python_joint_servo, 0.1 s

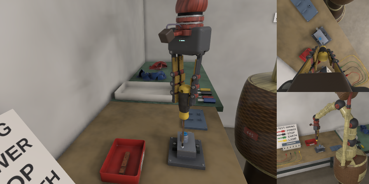R joints -6 0 35 98 0 47 159, 525 53 223, 0 0 -100, -45 89 0, 31. Torso joints 261. Camera 753 448 412, -22 -91 -36, -97 25 -4
arm.servo_j([-0.105, 0.002, 0.616, 1.702, -0.003, 0.823, 2.778])
arm.gripper.move(0.031)
torso.move(0.261)

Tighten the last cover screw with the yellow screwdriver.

arm.servo_j([-0.105, -0.003, 0.611, 1.703, -0.004, 0.833, 2.865])
arm.gripper.move(0.001)
